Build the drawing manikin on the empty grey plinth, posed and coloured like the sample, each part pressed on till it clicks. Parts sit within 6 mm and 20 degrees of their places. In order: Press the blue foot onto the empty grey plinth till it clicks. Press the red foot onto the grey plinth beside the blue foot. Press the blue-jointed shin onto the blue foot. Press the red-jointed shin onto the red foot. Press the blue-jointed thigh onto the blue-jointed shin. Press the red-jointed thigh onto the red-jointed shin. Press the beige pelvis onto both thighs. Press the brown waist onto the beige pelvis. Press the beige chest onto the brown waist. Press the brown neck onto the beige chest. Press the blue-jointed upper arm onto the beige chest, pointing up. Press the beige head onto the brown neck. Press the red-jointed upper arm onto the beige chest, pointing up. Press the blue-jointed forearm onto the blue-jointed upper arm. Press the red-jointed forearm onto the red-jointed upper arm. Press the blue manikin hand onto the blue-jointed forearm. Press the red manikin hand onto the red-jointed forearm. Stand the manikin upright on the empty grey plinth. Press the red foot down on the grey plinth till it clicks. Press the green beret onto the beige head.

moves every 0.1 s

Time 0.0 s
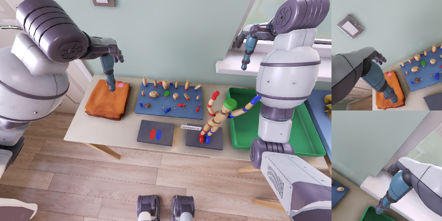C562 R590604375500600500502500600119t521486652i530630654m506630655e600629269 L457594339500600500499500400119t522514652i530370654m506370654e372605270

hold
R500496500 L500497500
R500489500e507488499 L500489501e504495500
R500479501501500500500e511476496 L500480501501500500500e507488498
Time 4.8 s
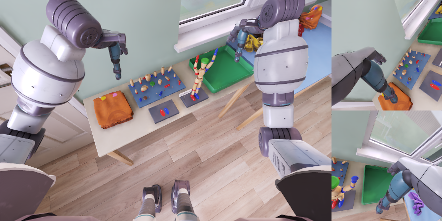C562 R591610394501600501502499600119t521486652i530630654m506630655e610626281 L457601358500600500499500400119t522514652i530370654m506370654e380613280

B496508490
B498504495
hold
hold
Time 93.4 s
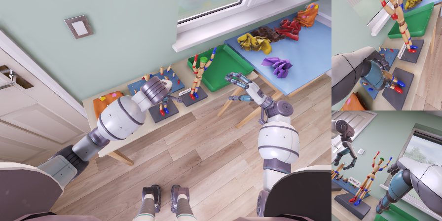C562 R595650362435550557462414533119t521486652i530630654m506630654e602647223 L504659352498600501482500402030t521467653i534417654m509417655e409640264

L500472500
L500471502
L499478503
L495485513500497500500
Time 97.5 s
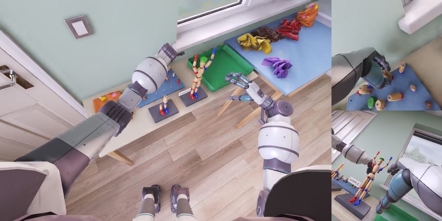C562 R595650362435550557462414533119t521486652i530630654m506630654e602647223 L497680429500600500548500412020t521463653i534421654m509423655e452623305

Lt500497500i500504500m500505500
Lt500497500i500504500m500505500
Lt500496500i500504500m500501499
Lt500501500i500504500m500500499
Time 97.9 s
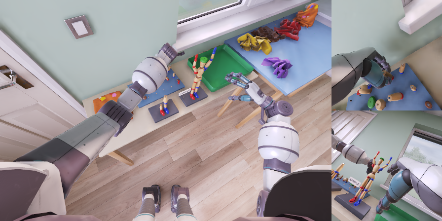C562 R595650362435550557462414533119t521486652i530630654m506630654e602647223 L497680429500600500548500412014t522461653i534426655m509426655e452623305

Li500505500
Lt500496499i499501499m500503499
Lt501487497i499503498m500506498
Lt502484496i499503498m499506498
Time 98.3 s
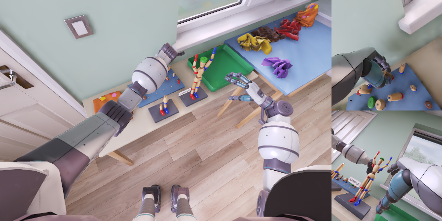C562 R595650362435550557462414533119t521486652i530630654m506630654e602647223 L497680429500600500548500412012t522460653i534427654m509427654e452623305

Li499505499m499506498
Lt501488496m499507497
Lt501489497i498506498
Li498507498
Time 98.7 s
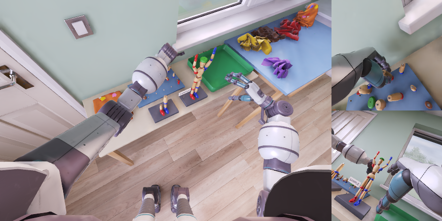C562 R595650362435550557462414533119t521486652i530630654m506630654e602647223 L497680429500600500548500412011t522459653i533427655m508427654e452623305

hold
Lt501488497m500507497
L500495500t501487496
L500490499i499507497m500508497
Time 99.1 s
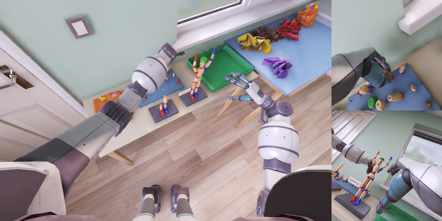C562 R595650362435550557462414533119t521486652i530630654m506630654e602647223 L497679429500600500548500412011t522459653i533427655m509427654e452623305

L499483495
L497480488t500486496
L494478476e480511488
L492476464499501500500t501484495i499508498m500509496
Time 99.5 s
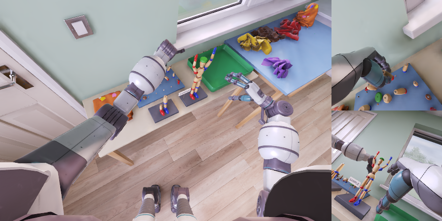C562 R595650362435550557462414533119t521486652i530630654m506630654e602647223 L496670422500600501548501412011t521459653i534427654m509427655e448625302

L491478454t501483495
L491479450499502500500
L492484447i498508497m499510495
L492487446499501500500e475517470
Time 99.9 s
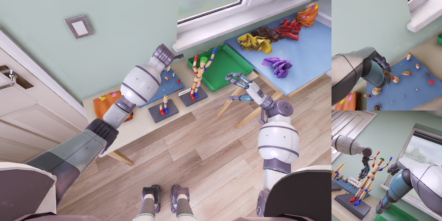C562 R595650362435550557462413533119t521486652i530630654m506630654e602647223 L493662402500600501546501411011t521458653i534428654m509427655e437634290

L494489445499501500500e476515470
L494491445e479514470
L497493444498501500500e483513469
L499493444
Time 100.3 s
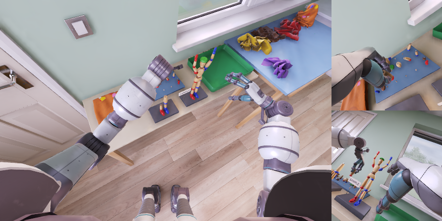C562 R595650362435550557462414533119t521486652i530630654m506630654e602647223 L491658379501600501545501410011t521458653i534428654m509427655e428640277

L501492444
L504494445
L505495449e493509476
L506495455
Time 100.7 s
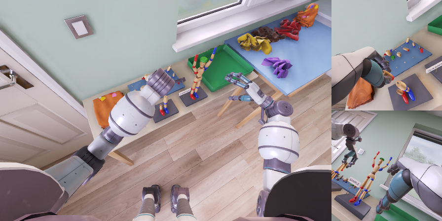C562 R595650362435550557462414533119t521486652i530630654m506630654e602647223 L492655358501600501545501410011t521458653i534428654m509427655e423645264

L505497467
L505500479
L503501491
hold
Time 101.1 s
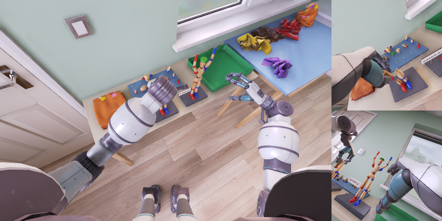C562 R595650362435550557462414533119t521486652i530630654m506630654e602647223 L493655350500600500545500410011t521458653i534428654m509427655e423647259

hold
hold
hold
L501500500
L503500499
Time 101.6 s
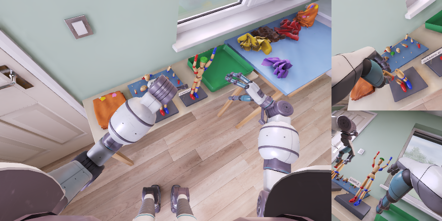C562 R595650362435550557462414533119t521486652i530630654m506630654e602647223 L493655350500600500545500410011t521458653i534428654m509427655e423647260

L504501499500500501500
L505502498
L505502499501500501500
L506502498
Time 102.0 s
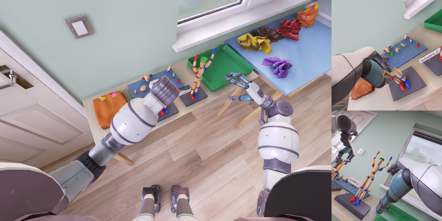C562 R595650362435550557462414533119t521486652i530630654m506630654e602647223 L495655349499600500545501410011t521458653i534428654m509427655e425647260

L505502498
L504503498501500500500
L503504500
L501504500
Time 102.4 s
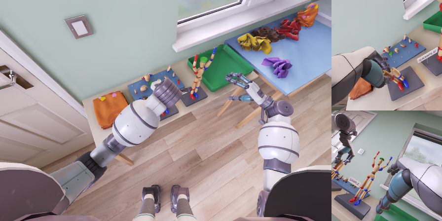C562 R595650362435550557462414533119t521486652i530630654m506630654e602647223 L497656349499600502545502411011t521458653i534428654m509427655e425647259

L500503500
L499503500
L500503500
L500503500
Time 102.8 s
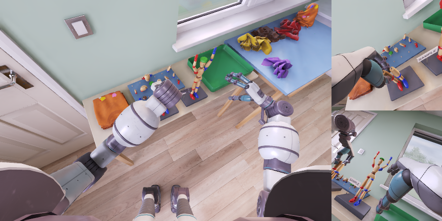C562 R595650362435550557462414533119t521486652i530630654m506630654e602647223 L497658349499600502545502411011t521458653i534428654m509427655e425648258

L500504500
L500505500
L500505500
L500504500
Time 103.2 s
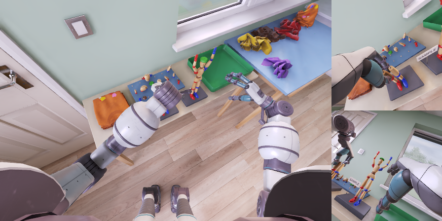C562 R595650362435550557462414533119t521486652i530630654m506630654e602647223 L497660349499600502545502411011t521458653i534428654m509427655e425648258

L500503500
hold
L500503500
L500500500
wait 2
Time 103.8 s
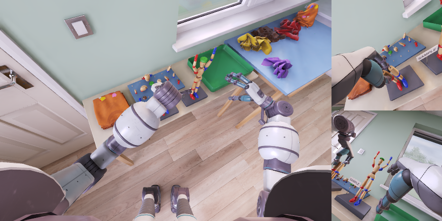C562 R595650362435550557462414533119t521486652i530630654m506630654e602647223 L497660349499600502545502411011t521458653i534428654m509427654e425648257

Lt501484495i499507497m499511494
hold
hold
Lt502476491i498511496m499514493
Lt502474490i497512496m499515492
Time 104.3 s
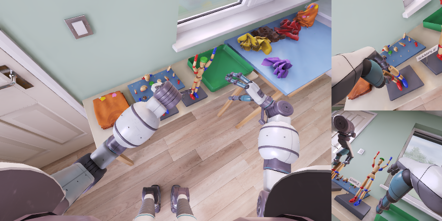C562 R595650362435550557462414533119t521486652i530630654m506630654e602647223 L497660349499600502545502411011t521458653i534428654m509427654e425648257

L500501500t502473490i497513496m499516492
L500503500
L500505500
L500507500i497513495
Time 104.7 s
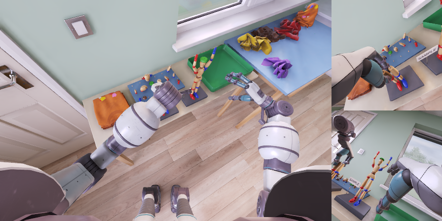C562 R595650362435550557462414533119t521486652i530630654m506630654e602647223 L497660349499600502545502411010t521458653i534428654m508428654e425648258

L500508500
L500510500
L500511500
L500513499t504472489m500514494
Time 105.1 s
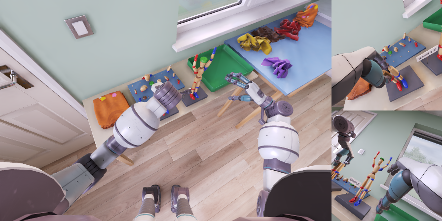C562 R595650363435550557462414533119t521486652i530630654m506630654e602647224 L497660350499600503545503411010t521458653i533428654m508428654e425648258

R500501501 L500501501500500500500
L500499500499500500500
hold
L500498500500500500500
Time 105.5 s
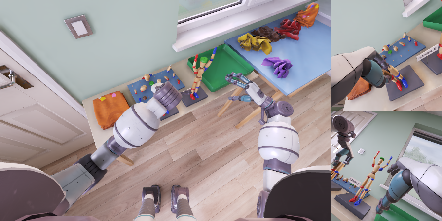C562 R595650362435550557462414533119t521486652i530630654m506630654e602647223 L497661349499600502545502411010t522458653i533427654m509427655e426648256

hold
hold
L500500500
hold
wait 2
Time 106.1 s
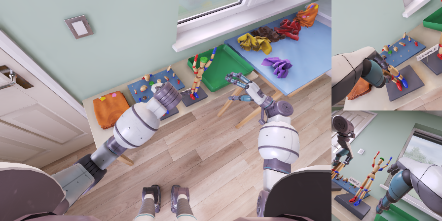C562 R595650362435550557462414533119t521486652i530630654m506630654e602647223 L497661349499600502545502411010t522458653i533427654m509427655e425648257

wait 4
R500500500 Lt503474490
Lt501487496i499507498m500507497
Lt500501500i500499500m500500501
Lm500499500
hold
Lt500500499i500499500m500499500
Lt500501500i500498500m500498500
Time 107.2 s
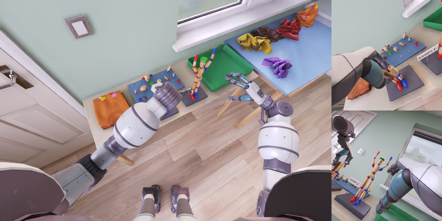C562 R595650362435550557462414533119t521486652i530630654m506630654e602647223 L497661349499600502545502411015t521461653i534425655m509425655e425648257

Lt500504500i500494500m500494500
Lt500509500i500491500m500490499
Lt500511500i500490500m500489499
Lt500507501i500493500
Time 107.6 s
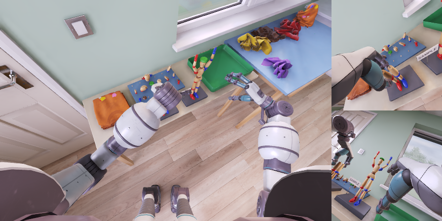C562 R595650362435550557462414533119t521486652i530630654m506630654e602647223 L497661349499600502545502411036t521470653i534415655m509414654e425648257

Lt500503500
hold
L500496500
L500490499
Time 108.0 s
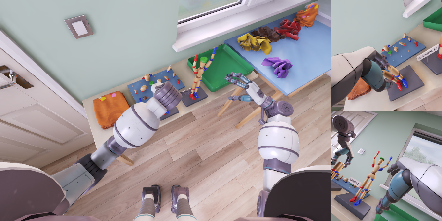C562 R595650362435550557462414533119t521486652i530630654m506630654e602647223 L497661349499600502545502411039t521472653i534413655m509412654e426648257

L500482499
L501474499
L500472501499500500500
L499475502
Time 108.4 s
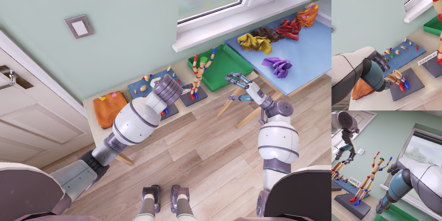C562 R595650362435550557462414533119t521486652i530630654m506630654e602647223 L497650349499600502545502411039t521472653i534413655m509412654e428647260

L492484507499501501500e495494513
L483489515500502500500
L473497525500503500500
L467506532499504500500
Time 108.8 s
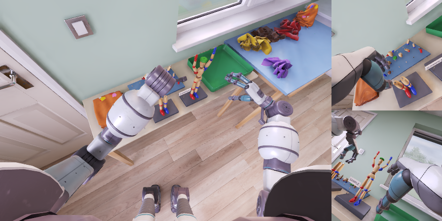C562 R595650362435550557462414533119t521486652i530630654m506630654e602647223 L489647356499600501542502409039t521472653i534413655m509412654e424645265

L466515537500505500500
L470522538500504499500e476492503
L473528538500504499500
L475529539500504499500
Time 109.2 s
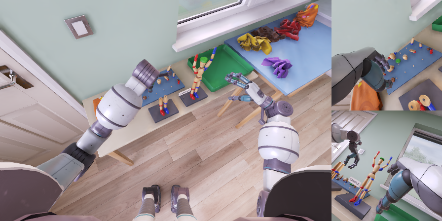C562 R595650362435550557462414533119t521486652i530630654m506630654e602647223 L477656372499600500536500407039t521472653i534413655m509412654e415641267

L475530539501504499500
L474529539501504499500
L475527537501503499500e487492508
L477523534501503499500
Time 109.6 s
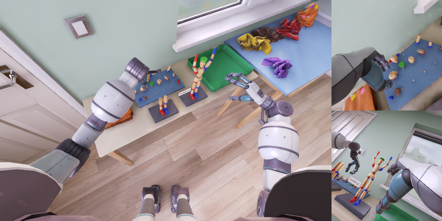C562 R595650362435550557462414533119t521486652i530630654m506630654e602647223 L467667387500600499531499405039t521472653i534413655m509412654e410638270

L482519525501503500500
L488513516
L494507508
hold
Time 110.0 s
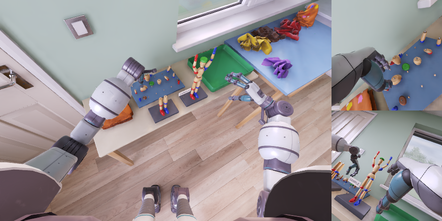C562 R595650362435550557462414533119t521486652i530630654m506630654e602647223 L463672393500600499529499404039t521472653i534413655m509412654e408636272

hold
hold
hold
L504503499
L507506498
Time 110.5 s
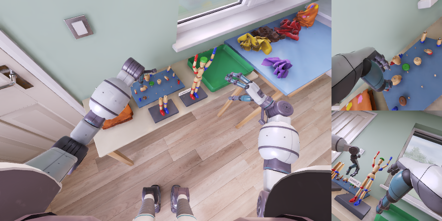C562 R595650362435550557462414533119t521486652i530630654m506630654e602647223 L463672393500600500529500404039t521472653i534413655m509412654e409637272

L509511496
L508514497500501500500
L505518498
L502519500
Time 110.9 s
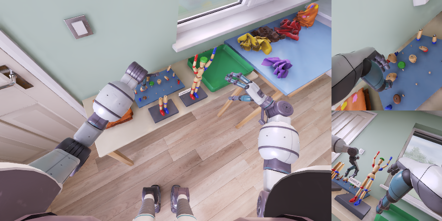C562 R595650362435550557462414533119t521486652i530630654m506630654e602647223 L466676392500600500528500404039t521472653i534413655m509412654e411638271

L500517500
L500513500
L500508500
L500506499
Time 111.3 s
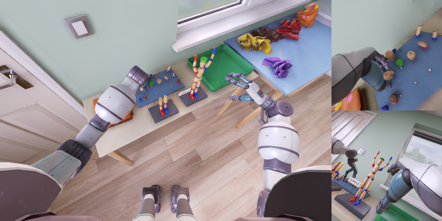C562 R595650362435550557462414533119t521486652i530630654m506630654e602647223 L466683392500600500528500404039t521472653i534413655m509412654e412639269

hold
hold
hold
Lt500499500i500502500m500501500
Lt500495500i500505500m500504500
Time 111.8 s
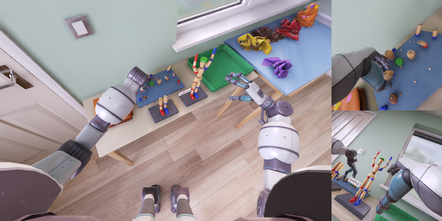C562 R595650362435550557462414533119t521486652i530630654m506630654e602647223 L466684392500600500528500404039t521472653i534413655m509412654e412639269

Li500505500
Li500505500m500504500
Lt500497500i500505500m500504500
Li500506500m500504500
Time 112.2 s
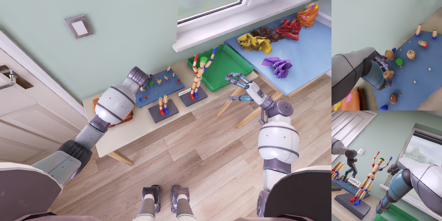C562 R595650362435550557462414533119t521486652i530630654m506630654e602647223 L466684392500600500528500404028t521467653i534419655m509417654e412639269

Lt500497500i500501499m500504500
Lt500502500i500500499m501504500
Lm501504500
Lt500496500i499502500m500501500
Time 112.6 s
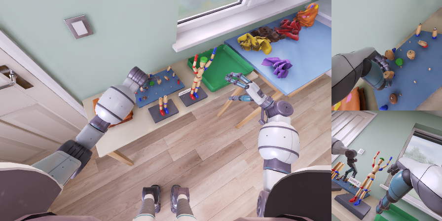C562 R595650362435550557462414533119t521486652i530630654m506630654e602647223 L466684392500600500528500404026t521467653i534420654m509421654e412639269

Lt501489498i499505499m499503498
Lt501488498
Lt501489497i499506499m500505498
Lt501488497
